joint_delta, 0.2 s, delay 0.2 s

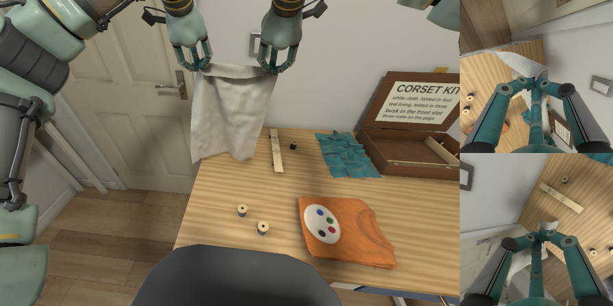R joints 125 13 -98 72 -116 101 27, 628 -49 407, 53 0 -85, -85 0 -53, 0, tips 0 -4 147, 10 7 147, -6 4 147. L joints 114 27 -77 80 -141 121 30, 628 160 406, 53 0 -85, 80 34 49, 2, tips 0 7 147, 8 -7 146, -8 -5 147. Torso joints 312. Base. Camera 110 10 553, 73 8 -68, 11 -99 0

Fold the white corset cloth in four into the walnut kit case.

R586515517565511549524514t500519489i479486485m521487485 L586535502572518559508507t500483490i480514486m521512485 B500500500
